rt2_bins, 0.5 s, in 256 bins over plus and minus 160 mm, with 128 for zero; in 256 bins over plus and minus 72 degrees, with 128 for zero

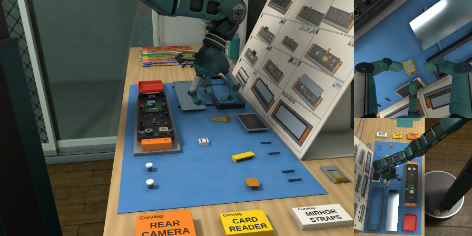R 352 364 54, 2 15 -99, 53 84 14, 48, tips 0 -33 137, 28 16 137, -28 16 137. Base. Camera 594 -423 370, -37 83 -41, 92 40 -2

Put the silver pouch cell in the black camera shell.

0 131 127 125 129 136 66 171 128 128 128 128 128 128 128 128 128 128 128 128
